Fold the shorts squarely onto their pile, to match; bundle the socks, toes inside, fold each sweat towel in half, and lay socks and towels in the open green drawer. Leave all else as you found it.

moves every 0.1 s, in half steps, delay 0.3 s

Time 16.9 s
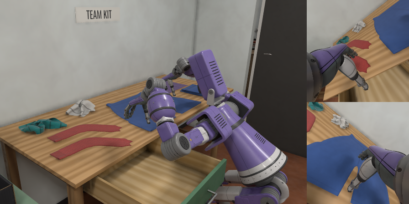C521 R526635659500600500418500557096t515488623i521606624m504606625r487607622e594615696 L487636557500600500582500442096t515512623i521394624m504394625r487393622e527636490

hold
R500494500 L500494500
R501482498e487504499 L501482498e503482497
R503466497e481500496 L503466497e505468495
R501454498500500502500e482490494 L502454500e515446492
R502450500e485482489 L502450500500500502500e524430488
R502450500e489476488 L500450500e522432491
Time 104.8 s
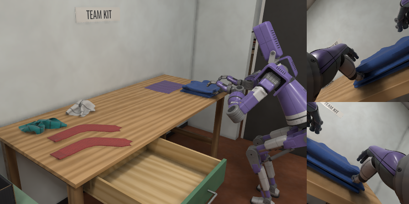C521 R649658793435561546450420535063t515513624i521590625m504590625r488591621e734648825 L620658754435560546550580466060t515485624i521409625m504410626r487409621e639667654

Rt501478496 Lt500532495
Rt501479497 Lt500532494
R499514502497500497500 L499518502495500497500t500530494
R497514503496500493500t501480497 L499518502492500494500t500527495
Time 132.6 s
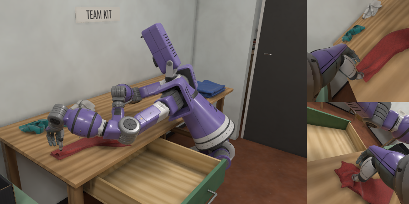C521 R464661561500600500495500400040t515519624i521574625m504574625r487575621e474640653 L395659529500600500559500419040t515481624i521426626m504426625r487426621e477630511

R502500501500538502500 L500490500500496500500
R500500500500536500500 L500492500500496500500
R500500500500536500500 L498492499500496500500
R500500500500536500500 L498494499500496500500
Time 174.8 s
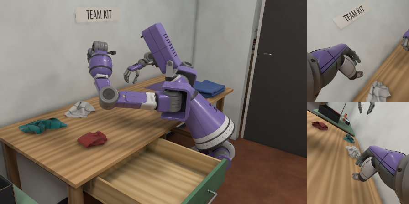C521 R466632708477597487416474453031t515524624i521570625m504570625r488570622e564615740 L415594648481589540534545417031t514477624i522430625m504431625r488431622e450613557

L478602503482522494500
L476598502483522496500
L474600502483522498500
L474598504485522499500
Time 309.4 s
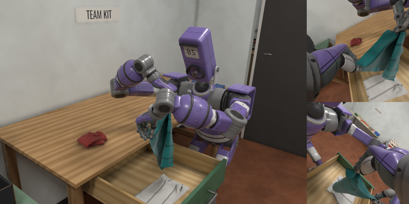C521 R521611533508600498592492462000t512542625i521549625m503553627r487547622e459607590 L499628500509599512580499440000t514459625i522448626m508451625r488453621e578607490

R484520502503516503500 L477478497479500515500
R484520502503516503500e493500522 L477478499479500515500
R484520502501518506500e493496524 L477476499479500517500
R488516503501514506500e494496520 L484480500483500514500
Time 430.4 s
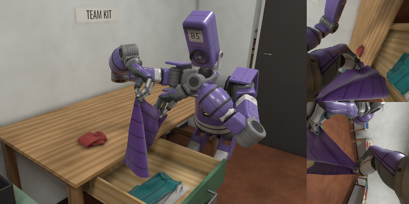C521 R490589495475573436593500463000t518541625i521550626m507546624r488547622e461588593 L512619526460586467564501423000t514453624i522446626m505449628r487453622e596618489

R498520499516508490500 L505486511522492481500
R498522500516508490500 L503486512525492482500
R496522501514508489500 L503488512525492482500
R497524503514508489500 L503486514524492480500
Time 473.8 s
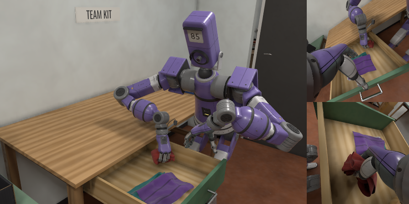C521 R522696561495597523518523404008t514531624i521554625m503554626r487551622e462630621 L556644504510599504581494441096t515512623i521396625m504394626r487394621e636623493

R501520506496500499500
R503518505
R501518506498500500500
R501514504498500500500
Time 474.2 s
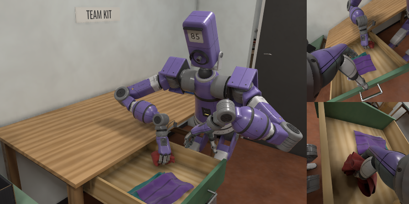C521 R522699562496598520519521404008t514531624i521554625m503554626r487551622e462632624 L556644504510599504581495441096t515512623i521396625m504394626r487394621e636623493

R500510502
R500506500
hold
hold
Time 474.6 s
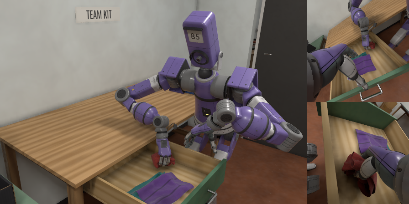C521 R522702563496598519519520404008t514531624i521554625m503554626r487551622e463633625 L556644504510599504581494441096t515512623i521396625m504394626r487394621e636623493

hold
Rt502510498i500497500m501501500r500502501
Rt501488502i501519504m500516503r499518504
Rt501466501i500543501m500545501r499546502
Rt501458498i500547497m500547498r500546499
Rt500466495i499533494r502531496
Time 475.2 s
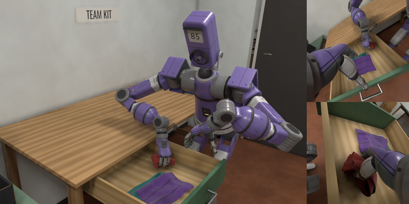C521 R522703563496598519519520404014t514530625i521559627m504559627r486557624e463633625 L556644504510599504581494441096t515512623i521396625m504394626r487394621e636623493

Rt500484496i500516495m501521496r502513497
R500504500500500500500i500505498m500514497r501508497 L500500498
Rt500499500i500503499m500511498
Rm500508498
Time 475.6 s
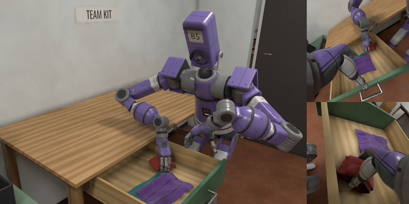C521 R522702563496598519519519404096t515487623i521604625m504603625r487602623e463633625 L556644504510599504581494441096t515512623i521396625m504394626r487394621e636623493

R498502500m500505499
Rm500502500
Rm500500501
Rm499498501
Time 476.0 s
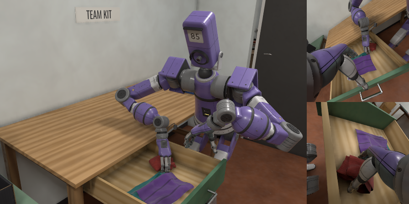C521 R522703563496598518519519404096t515486622i521607624m505614623r487608621e463633625 L556644504510599504581494441096t515512623i521396625m504394626r487394621e636623493

Rm499497501
Rm499496501
Rm499495502
Rm499495502
R500500502m500494502
hold
Rm500495501
Rm500496501
R500500500
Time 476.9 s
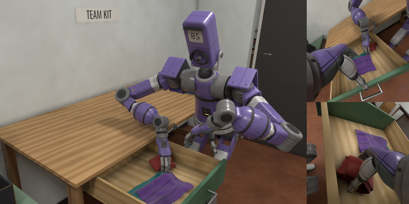C521 R522702563496598518519519404096t515486623i521607624m504609625r487608621e463633625 L556644504510599504581494441096t515512623i521396625m504394626r487394621e636623493

hold
Rm500498500
hold
R500500500
hold
Rm500501500
Rm500502500
hold
Rm500502499
Rm500502499
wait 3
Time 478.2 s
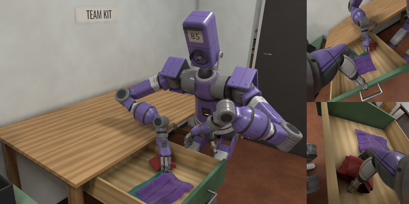C521 R522702563496598519519519404096t515486623i521607624m504608624r487608621e463633625 L556644504510599504581494441096t515512623i521396625m504394626r487394621e636623493

hold
R500490502
R499480502
R498468500
R500458498
R499456494502498500500
R495458487504498499500e489476480
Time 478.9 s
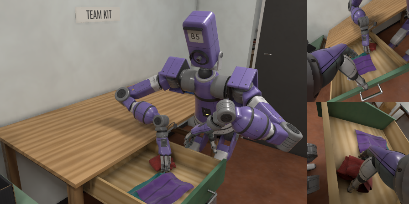C521 R522698563496598519519519404096t515486623i521607624m504608624r487608621e462631626 L556644504510599504581494441096t515512623i521396625m504394626r487394621e636623493

R492458481506498501500
R491460479
R489460480504498499500
R489460480502496500500
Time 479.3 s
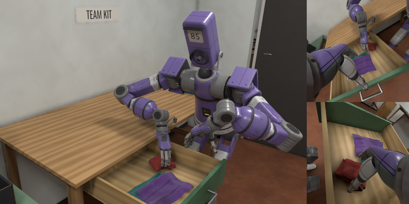C521 R521690561496598520520521404096t515486623i521607624m504608624r487608621e460627622 L556644504510599504581494441096t515512623i521396625m504394626r487394621e636623493

R488458482
R488460482500496502500
R487462478502496501500
R486464475502496500500
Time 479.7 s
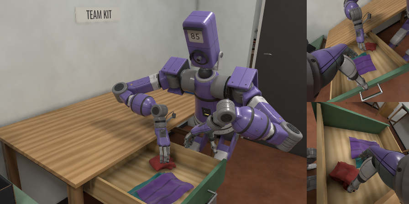C521 R519682557495597522522523405096t515486623i521607624m504608624r487608621e459622619 L556644504510599504581494441096t515512623i521396625m504394626r487394621e636623493

R487472478500496500500
R491482486
R494490493
R497496497
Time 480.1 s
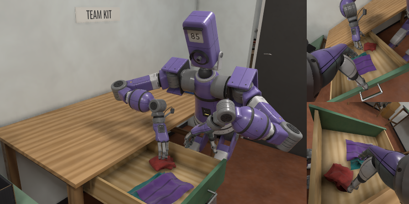C521 R516673552494597523525524406096t515486623i521607624m504608624r487608621e458618616 L556644504510599504581494441096t515512623i521396625m504394626r487394621e636623493

hold
hold
R492486492500498500500
R479468482498496499500e496476501
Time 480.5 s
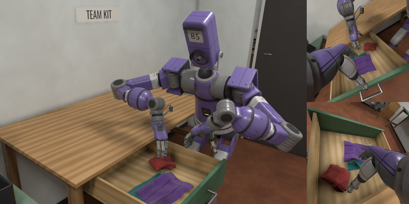C521 R515672551494597523525524406096t515486623i521607624m504608624r487608621e458618616 L556644504510599504581494441096t515512623i521396625m504394626r487394621e636623493

R465450473496494499500e490462510
R452436472493492497500
R444430478491492498500
R438432488491492498500
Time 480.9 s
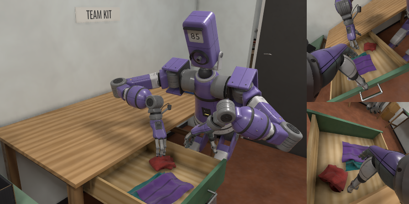C521 R511666548494598521528522406096t515486623i521607624m504608624r487608621e457613616 L556644504510599504581494441096t515512623i521396625m504394626r487394621e636623493

R432436499491492498500
R428442508491494496500
R423448520493496496500
R420454529493496497500
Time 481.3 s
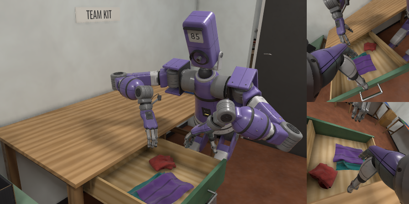C521 R499652545495599515534516407096t515486623i521607624m504608624r487608621e456606625 L556644504510599504581495441096t515512623i521396625m504394626r487394621e636623493

R420462537493496497500
R424468542493496497500
R423474551493498497500
R426480554493500497500
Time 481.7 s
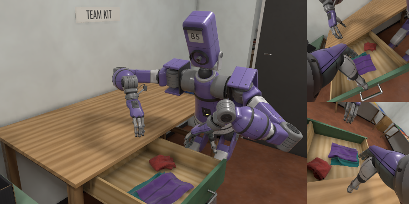C521 R482642550497600509537509408096t515486623i521607624m504608624r487608621e458602639 L556644504510599504581495441096t515512623i521396625m504394626r487394621e636623493

R428484560493500497500
R432486561493500497500
R445492554
R464498539498500499500
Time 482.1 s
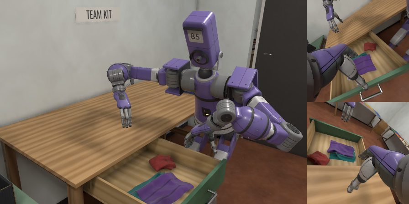C521 R467637561499600503538503407096t515486623i521607624m504608624r487608621e463599653 L556644504510599504581495441096t515512623i521396625m504394626r487394621e636623493

R480500521
hold
hold
hold
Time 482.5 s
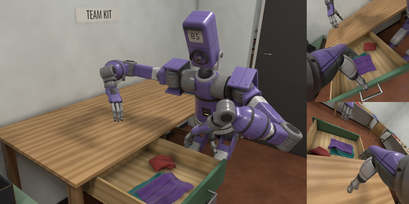C521 R458636570500600500538500407096t515486623i521607624m504608624r487608621e467597660 L556644504510599504581495441096t515512623i521396625m504394626r487394621e636623493

hold
hold
hold
hold
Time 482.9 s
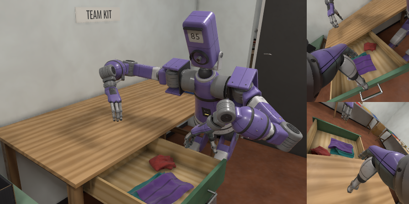C521 R458636570500600500538500407096t515486623i521607624m504608624r487608621e467597660 L556644504510599504581494441096t515512623i521396625m504394626r487394621e636623493

hold
hold
hold
hold
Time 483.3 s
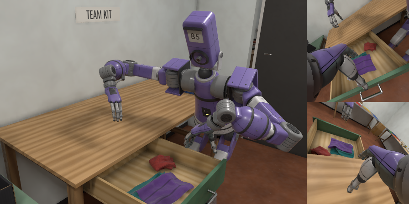C521 R458636570500600501538500407096t515486623i521607624m504608624r487608621e467597660 L556644504510599504581494441096t515512623i521396625m504394626r487394621e636623493

done
